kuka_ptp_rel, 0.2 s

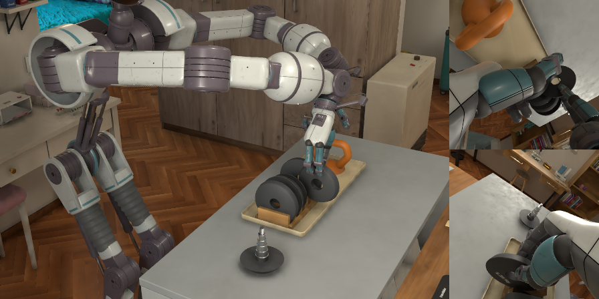R joints 122 -2 -112 73 -86 107 -18, 731 105 150, 1 0 -100, -2 -100 0, 10, tips 21 44 153, 33 74 155, 10 74 155. L joints 91 74 -76 106 133 -61 106, 630 240 228, 1 -100 0, 1 0 100, 0, tips 123 -79 91, 29 -60 150, 7 -61 148. Torso joints 479. Base. Camera 1369 -1358 1004, -49 75 -45, 84 54 -3

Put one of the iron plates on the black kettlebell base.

R: PTP_REL {A1 1.87, A2 1.01, A3 0.27, A4 4.88, A5 1.79, A6 0.10, A7 2.97}
R: GRIP(0.0)
L: PTP_REL {A1 0.19, A2 -0.06, A3 0.08, A4 -0.03, A5 -0.03, A6 -0.10, A7 0.16}
L: GRIP(0.5)
SET_torso({t1 -1.2})
